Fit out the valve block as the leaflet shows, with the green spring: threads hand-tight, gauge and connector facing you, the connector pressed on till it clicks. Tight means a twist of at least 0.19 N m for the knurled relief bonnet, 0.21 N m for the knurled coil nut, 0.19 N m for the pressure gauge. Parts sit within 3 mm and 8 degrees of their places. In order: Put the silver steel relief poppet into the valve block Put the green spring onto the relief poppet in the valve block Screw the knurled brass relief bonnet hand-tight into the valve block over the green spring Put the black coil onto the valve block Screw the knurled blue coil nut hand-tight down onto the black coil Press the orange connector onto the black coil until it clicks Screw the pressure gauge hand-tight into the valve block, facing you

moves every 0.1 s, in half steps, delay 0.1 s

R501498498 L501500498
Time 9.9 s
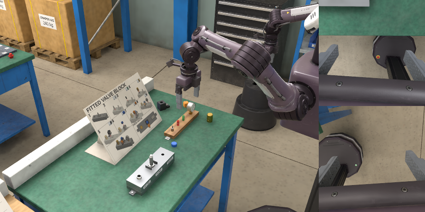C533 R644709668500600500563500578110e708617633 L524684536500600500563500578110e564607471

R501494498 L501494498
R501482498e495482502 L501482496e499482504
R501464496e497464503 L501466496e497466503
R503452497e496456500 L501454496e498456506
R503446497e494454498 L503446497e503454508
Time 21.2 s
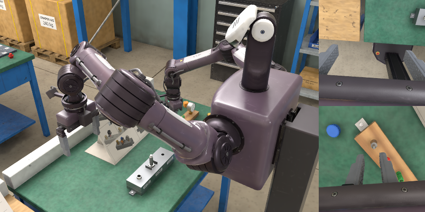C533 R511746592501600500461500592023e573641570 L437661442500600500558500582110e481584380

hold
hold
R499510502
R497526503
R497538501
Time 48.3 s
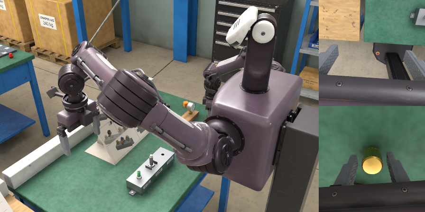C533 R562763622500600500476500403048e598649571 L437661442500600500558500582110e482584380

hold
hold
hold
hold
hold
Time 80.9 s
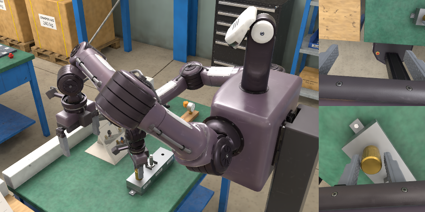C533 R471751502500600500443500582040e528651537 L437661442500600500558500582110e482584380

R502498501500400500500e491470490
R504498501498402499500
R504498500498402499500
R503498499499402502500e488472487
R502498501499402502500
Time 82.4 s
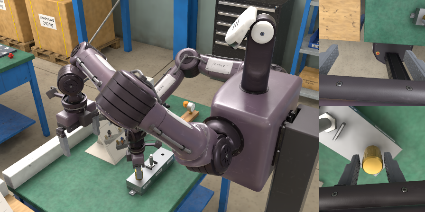C533 R471751502501600500524500403040e524637531 L437661442500600500558500582110e482584380

R504500501500408500500e499510502
R504498501500444500500
hold
R502498501
R502500501500500500480
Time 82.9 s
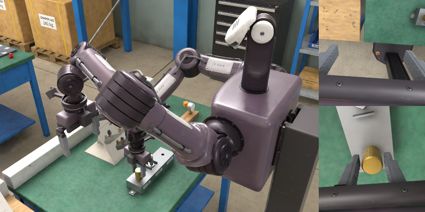C533 R471751502500600500577500436040e524637531 L437661442500600500558500582110e482584380

hold
hold
hold
hold
R502498501
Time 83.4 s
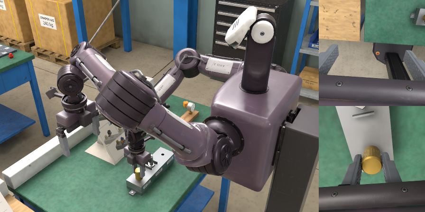C533 R471751501501600500577500436032e524637531 L437661442500600500558500582110e482584380

R502498501499508502500
R502498501499542502500
R502498501500580500500
R502498501500596500500
R502498501502598501500
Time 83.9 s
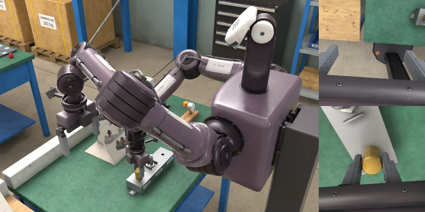C533 R471751501500600500544500410032e526642534 L437661442500600500558500582110e482584380

R502498501502598501500
R502498501500598500500
R502498501500598500500
R502498501500598500500
R502498501500598500500
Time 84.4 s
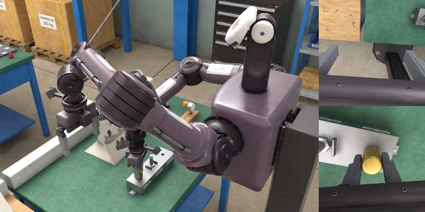C533 R471751501500600500462500408032e528649537 L437661442500600500558500582110e482584380

R502498501500598500500
R502498501500598500500
R502498501500598500500
R502498501500598500500e501518496
R502498501500598500500e496504494
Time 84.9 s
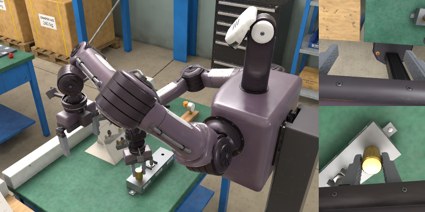C533 R471751501500600499401500487032e531658538 L437661442500600500558500582110e482584380

R502498501500598500500
R502498501500598500500e494500493
R502498501501598498500
R502498501501598498500e496498494
R502498501500598500500e495494496
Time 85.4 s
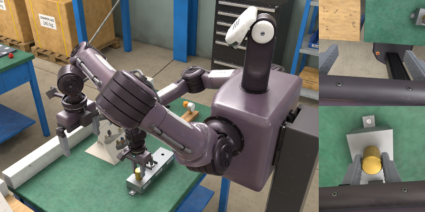C533 R471751501500600500432500573032e531659538 L437661442500600500558500582110e482584380

R502498501500594500500e495494496
R502498501500584500500
R502498501500574500500e496502494
R502498501500570500500e497494497
R502498501500568500500
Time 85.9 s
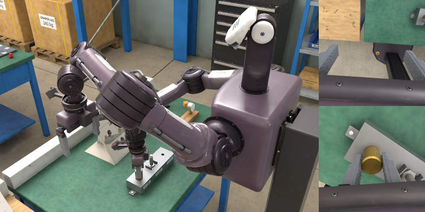C533 R471751501500600500506500600032e531658538 L437661442500600500558500582110e482584380

R502498501500568500500
R504498501500564500500
R504498501500542500500
hold
hold
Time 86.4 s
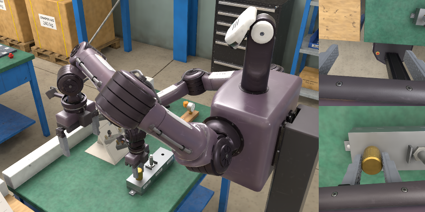C533 R471751502500600500553500585032e532661538 L437661442500600500558500582110e482584380

R504498500500500500515
hold
hold
hold
hold
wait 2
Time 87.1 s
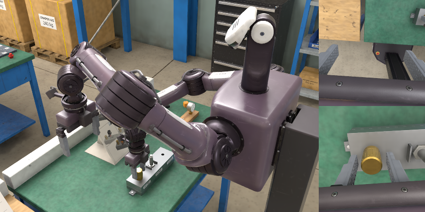C533 R471751502500600500554500584047e532661538 L437661442500600500558500582110e482584380

hold
hold
R502474501e495478502
R502446501e489452506
R504422501e489428511
R504412500e492416510
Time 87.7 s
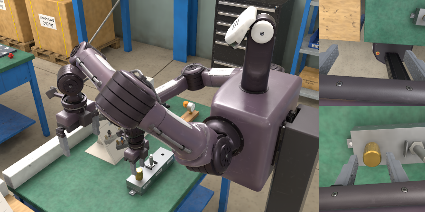C533 R471741501500600500553500584047e531652540 L437661442500600500558500582110e482584380

R504426501e490426503
R504448501e494446500
R502472501e498472495
hold
hold
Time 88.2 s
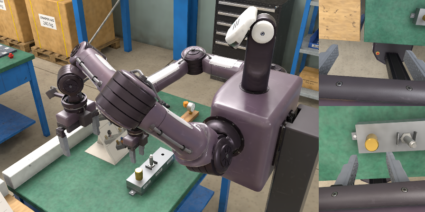C533 R471729501500600500554500584047e530639541 L437661442500600500558500582110e482584380

hold
R504496500
R504488500e497492497 L504488500e495492507
R504476501e497478497 L504474500e495478507
R504468501e497470497 L504468501e495470507
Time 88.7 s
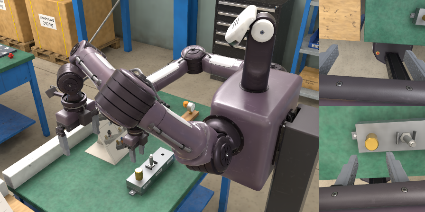C533 R471726502500600500553500584047e530637541 L437658442500600500558500582110e482582380

R504474500e497476497 L504474501e495474507
R503488499 L504486500
hold
hold
hold
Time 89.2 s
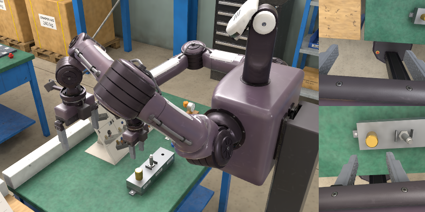C533 R471723501500600500554500584047e530633540 L437655442500600500558500582110e482579380

L504498501
hold
B503493504
R504498501 B508482509
B513470516
B517459521
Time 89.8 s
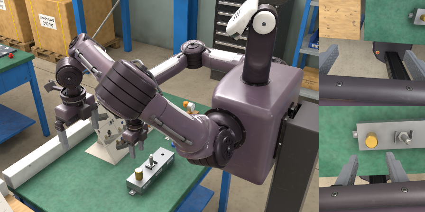C533 R471723502500600500552500585047e529633544 L437655442500600500556499583110e483578383

B521451525
B523447527
B523446528
B523447527
B521452525
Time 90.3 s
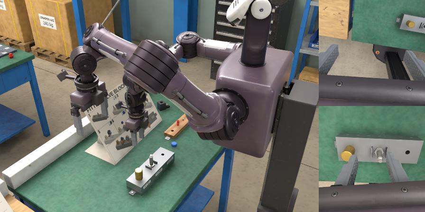C533 R471723525500600500543500590047e524633573 L444655462500600500547500588110e497579408

B518459522
B513469517
B508480510
B503492504
hold
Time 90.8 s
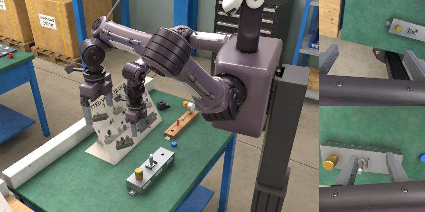C533 R469723538500600499537501593047e520633586 L446655473500600499542500591110e502579419

hold
hold
hold
hold
hold
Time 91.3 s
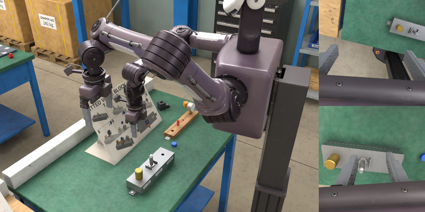C533 R469723536500600500537500593047e520633586 L446655471500600500542500591110e502578419

hold
hold
hold
R511504526500484500508e507484514 L508498464
R523512556500466500500e520474536 L512498436e531498469
